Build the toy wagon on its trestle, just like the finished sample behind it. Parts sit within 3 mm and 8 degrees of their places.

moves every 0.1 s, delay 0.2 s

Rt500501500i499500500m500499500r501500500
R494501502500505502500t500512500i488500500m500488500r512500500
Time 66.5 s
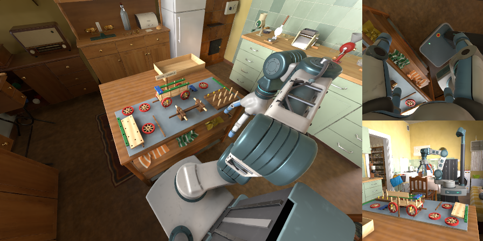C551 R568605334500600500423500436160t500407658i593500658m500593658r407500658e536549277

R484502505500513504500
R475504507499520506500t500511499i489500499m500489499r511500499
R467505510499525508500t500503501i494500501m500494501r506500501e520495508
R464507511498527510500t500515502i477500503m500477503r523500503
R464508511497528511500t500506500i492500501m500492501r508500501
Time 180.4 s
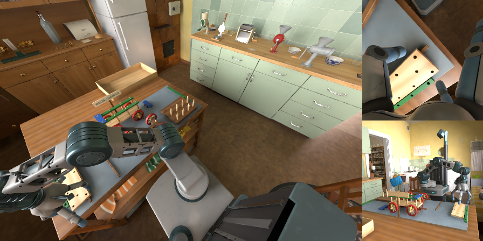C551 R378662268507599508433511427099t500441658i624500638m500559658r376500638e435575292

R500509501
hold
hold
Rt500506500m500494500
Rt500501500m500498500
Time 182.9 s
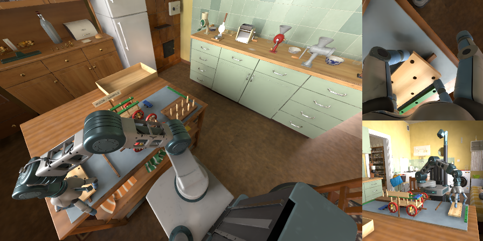C551 R382667273496600498432496427080t500451656i598500656m500550657r389500649e445570300

hold
R501501501499501499500
R501501501500502500500
hold
Rt500510498m500482496r505500503
R501501501499501499500t500503499m500494499r501500501
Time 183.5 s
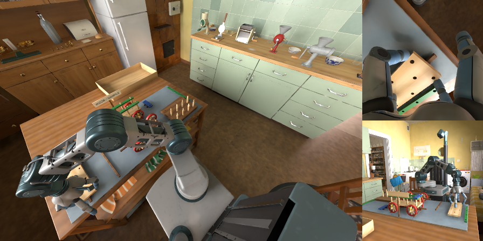C551 R383667273494600499431495427080t500451656i597500656m500550657r391500649e446570300

Rt500499500m500501500r499500499
Rt500497500m500503500
R500501500t500495500m500505500
Rt500490500i513500493m500509500r493500495
Rt500492501i515500491r490500493
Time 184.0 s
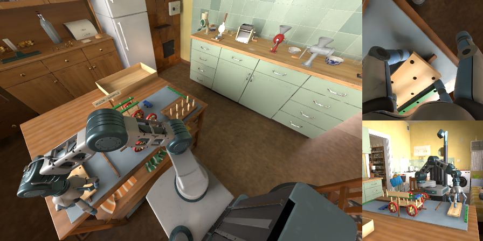C551 R383667273495600498431495428086t500448656i597500656m500553657r389500648e446570301

Ri515500491m500505500r490500493
Ri514500490r492500493
Ri512500491
Ri509500492
hold
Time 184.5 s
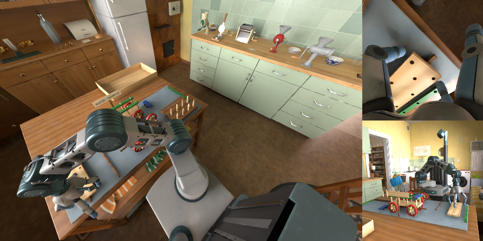C551 R383667273495600498431495428102t500439657i616500645m500561657r378500640e446570301

Ri503500497
hold
hold
R491500508
R481500517501499499500e487509505
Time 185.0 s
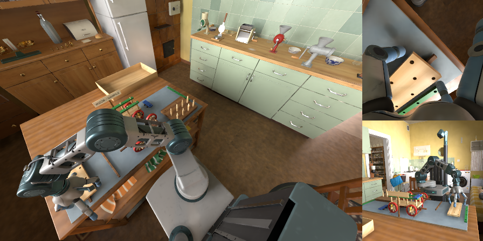C551 R383667273495600498431495428102t500439657i624500638m500561657r376500638e446570301

R474500524501499498500e483514508
R472500525501499498500
R471500526501499498500
R472501525501499498500
R476501522501499498500
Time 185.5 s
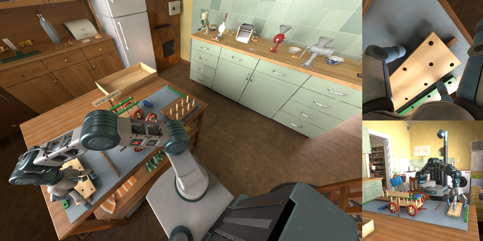C551 R370666285498600499432498427102t500439657i624500638m500561657r376500638e436576304

R481500517
R489500509501500500500
R496500503
hold
hold
